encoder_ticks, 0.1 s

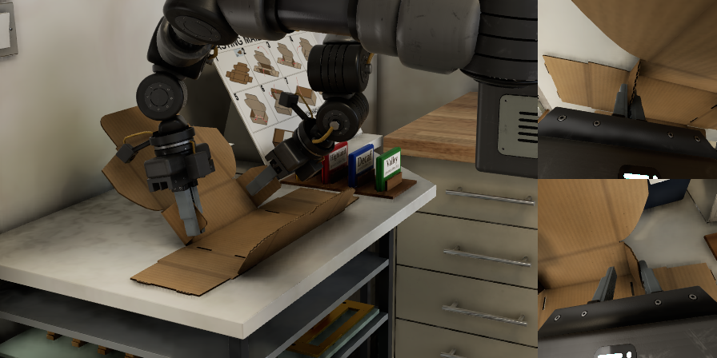R joints 97 1 -126 105 -64 -49 15, 596 -62 963, 75 2 -66, 3 -100 0, 40. L joints 97 4 -126 60 -69 35 -32, 586 146 949, -23 -1 -97, 3 -100 0, 2. Torso joints 801. Camera -226 1183 1403, 52 -81 -28, -84 -54 -3
3155,2055,611,3239,1319,1486,2213,40,3151,2095,610,2736,1268,2442,1684,2,801

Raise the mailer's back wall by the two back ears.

3175,2054,623,3286,1264,1489,2276,40,3152,2101,616,2746,1271,2432,1691,0,801
